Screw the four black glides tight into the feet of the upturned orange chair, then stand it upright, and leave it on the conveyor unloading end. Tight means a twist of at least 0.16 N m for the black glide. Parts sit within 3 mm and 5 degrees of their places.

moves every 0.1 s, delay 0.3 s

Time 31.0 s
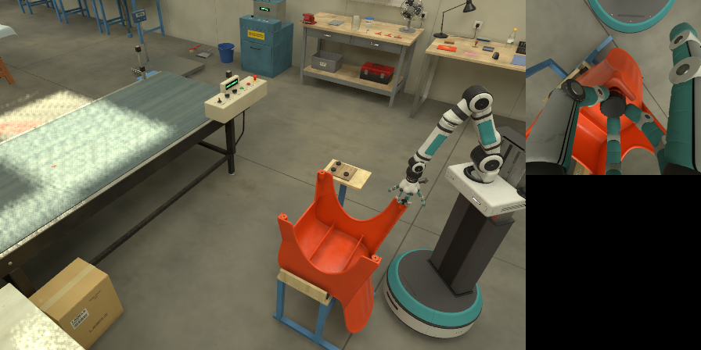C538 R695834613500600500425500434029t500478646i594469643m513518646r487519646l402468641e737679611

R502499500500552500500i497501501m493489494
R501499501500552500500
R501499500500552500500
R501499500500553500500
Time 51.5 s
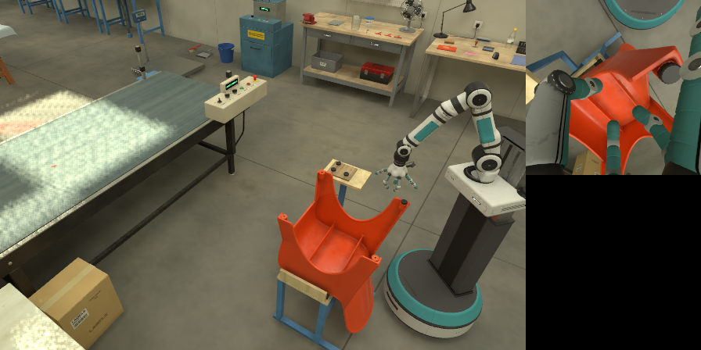C538 R679823637500600499446499416052t500466646i613463629m520527646r480528646l388464629e738679620

R471501545500486501500
R471501545500486500500
R471501544501486500500
R471501544501485501500
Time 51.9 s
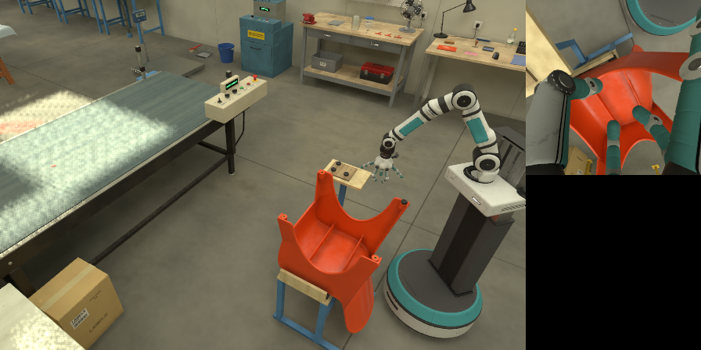C538 R666824657500600499464499407052t500466646i613463629m520527646r480528646l388464629e729687629

R472501544501484501500
R472501544500484501500
R471502544500484501500
R472507543501483501500
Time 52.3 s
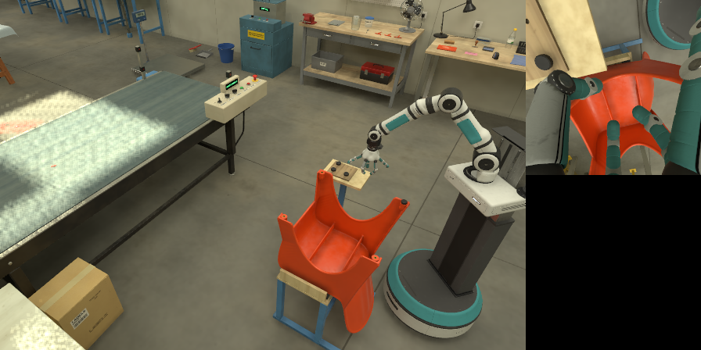C538 R652825676500600499486499401052t500466646i613463629m520527646r480528646l388464629e721697639

R474514539501483501500
R480523531501486500500
R486529522501490500500
R490527515501493501500
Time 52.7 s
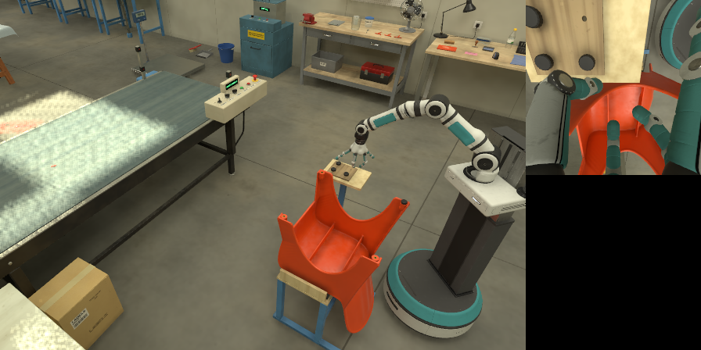C538 R640828694500600499511499401052t500466646i613463629m520527646r480528646l388464629e713712648

R493519510500495501500
R497509505
R501502501501500501500
hold
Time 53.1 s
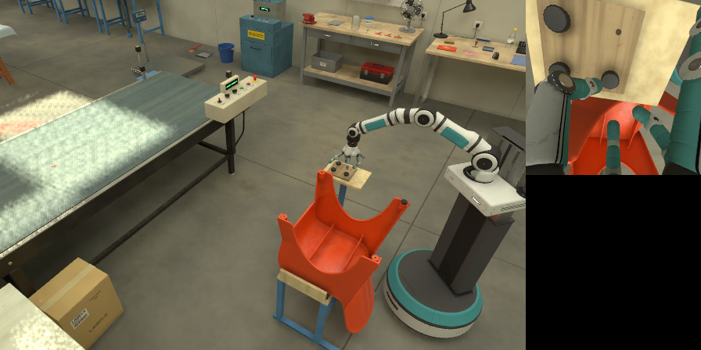C538 R635839702501600499523499403052t500466646i613463629m520527646r480528646l388464629e708726654

hold
hold
hold
R501499499
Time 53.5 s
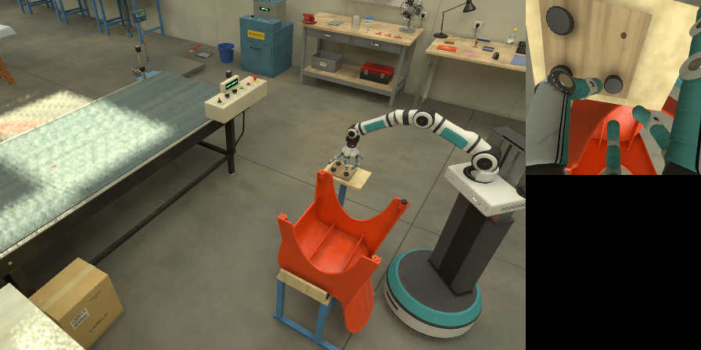C538 R634840703500600500524500403052t500466646i613463629m520527646r480528646l388464629e708726654

R501499498
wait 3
R502509499
R502520499
R502526499
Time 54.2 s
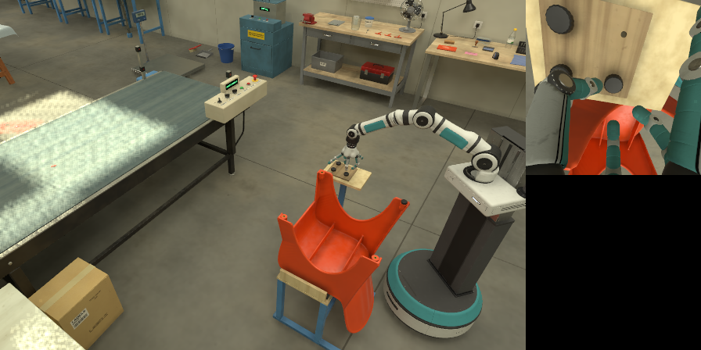C538 R634840703500600500523500403052t500466646i613463629m520527646r480528646l388464629e708726654

R501526500
R501522500
R501516499
R501508499
